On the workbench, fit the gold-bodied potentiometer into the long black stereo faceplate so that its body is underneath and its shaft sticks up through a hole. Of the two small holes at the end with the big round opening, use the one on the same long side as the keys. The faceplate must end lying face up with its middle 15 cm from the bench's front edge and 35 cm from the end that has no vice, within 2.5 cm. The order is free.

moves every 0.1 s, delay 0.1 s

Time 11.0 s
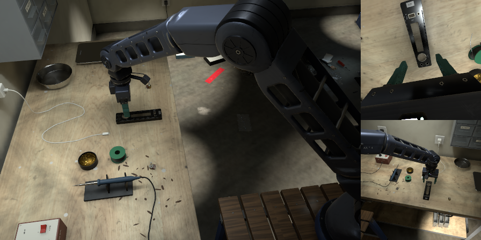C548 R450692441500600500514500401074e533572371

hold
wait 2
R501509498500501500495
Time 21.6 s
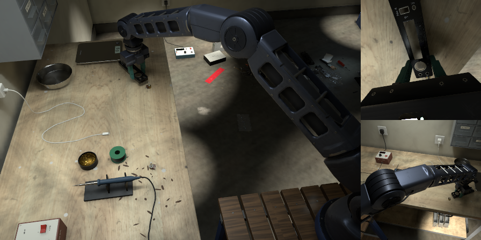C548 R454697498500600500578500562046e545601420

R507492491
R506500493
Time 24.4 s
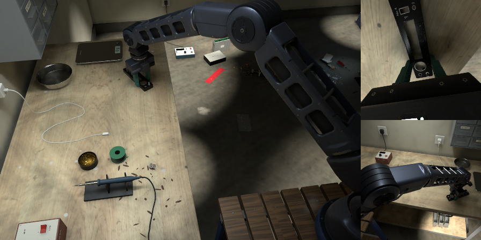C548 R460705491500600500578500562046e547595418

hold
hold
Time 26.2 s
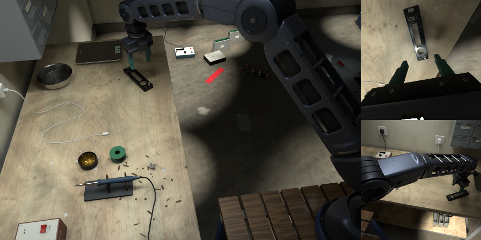C548 R460680491500600500578500562068e551586414

hold
hold
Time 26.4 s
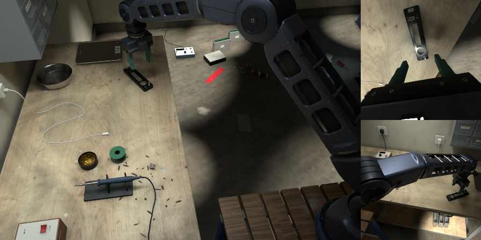C548 R460680491500600500578500562068e551586414

hold
hold
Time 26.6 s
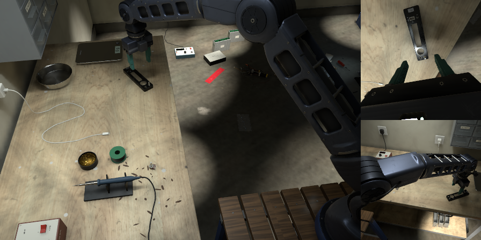C548 R460680491500600500578500562068e551586414

done
